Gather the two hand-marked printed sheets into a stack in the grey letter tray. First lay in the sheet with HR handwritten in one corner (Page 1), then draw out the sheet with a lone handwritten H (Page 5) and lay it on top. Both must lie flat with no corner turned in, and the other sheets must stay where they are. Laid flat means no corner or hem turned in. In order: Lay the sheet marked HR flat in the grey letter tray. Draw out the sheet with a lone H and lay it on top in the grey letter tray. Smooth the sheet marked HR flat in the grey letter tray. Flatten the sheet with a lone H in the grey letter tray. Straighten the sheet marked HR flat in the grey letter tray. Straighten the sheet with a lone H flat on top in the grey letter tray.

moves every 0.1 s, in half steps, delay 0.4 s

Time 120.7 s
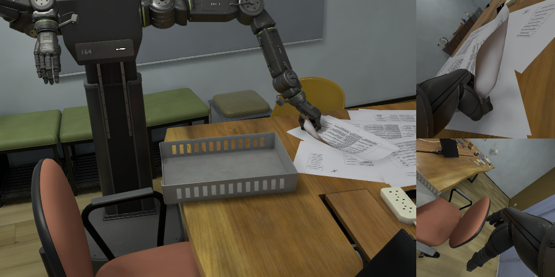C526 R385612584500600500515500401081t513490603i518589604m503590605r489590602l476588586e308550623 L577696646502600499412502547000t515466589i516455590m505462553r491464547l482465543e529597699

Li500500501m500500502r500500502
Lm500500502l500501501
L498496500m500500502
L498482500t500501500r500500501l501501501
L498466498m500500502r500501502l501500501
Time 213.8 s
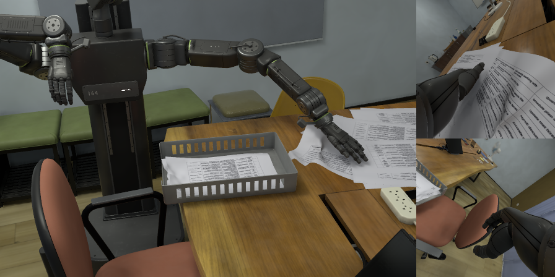C526 R390630585500600500516500401039t513513604i518565605m503565605r490566602l477568592e311586622 L589697595504600494421507561022t546413563i521385588m504371586r486383588l467397572e528632671

hold
L508502500500496502500
L518502500500494502500
L527502500500490502500
L531502501502490502500
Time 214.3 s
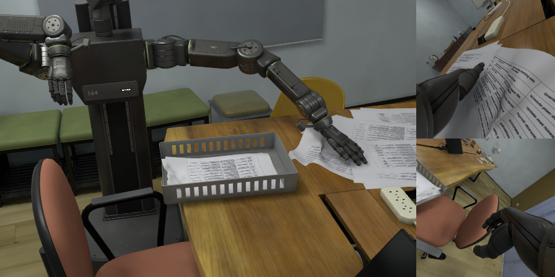C526 R390630585500600500516500401039t513513604i518565605m503565605r490566602l477568592e311586622 L589698595504600493421508561022t546413563i521385588m504371586r486382587l467397572e527632670

L533500501502488502500
L533500501502488502500
L533500501500488500500
L527502502500490500500
L519502502500492500500
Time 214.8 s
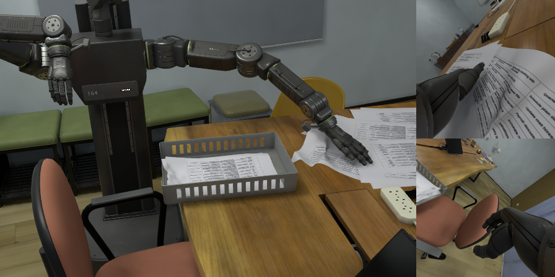C526 R390630585500600500516500401039t513513604i518565605m503565605r490566602l477568592e311586622 L594699595504600493418508557022t546413563i522384587m504371586r487382586l467397572e526634666

hold
hold
hold
hold
hold
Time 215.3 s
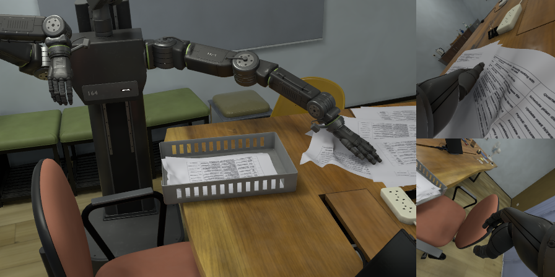C526 R390630585500600500516500401039t513513604i518565605m503565605r490566602l477568592e311586622 L600699595505600493415508552022t546413563i522384587m504371586r487382586l467397572e523639658

L495484505
L495466507
L496446509
L495434513
L492418520
L492404530
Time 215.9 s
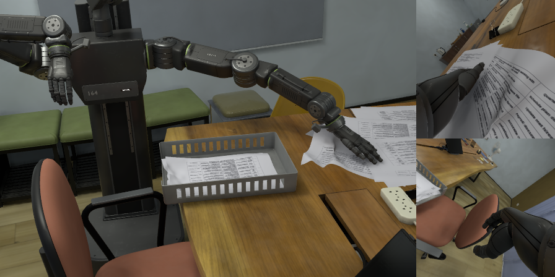C526 R390630585500600500516500401039t513513604i518565605m503565605r490566602l477568592e311586622 L600698595505600493414508551022t546413563i521385588m504371586r486383587l467397572e522639657

L487392544500498500500e523448579
L481388555500494500500
L469396572500486502500
L455408587500478502500
L445418598500472502500
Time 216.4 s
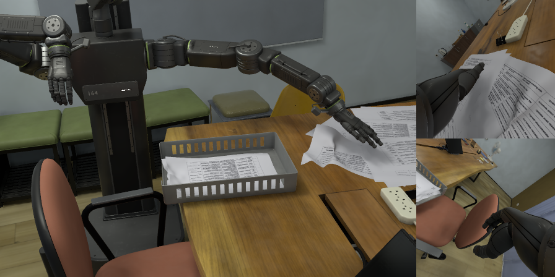C526 R390630585500600500516500401039t513513604i518565605m503565605r490566602l477568592e311586622 L600683598505600494414507551022t546413563i521385588m504371586r486383588l467397572e526630666

L443426598500470500500
L454442580500474500500
L466458559500480502500
L476472540502486502500
L480478531502490502500
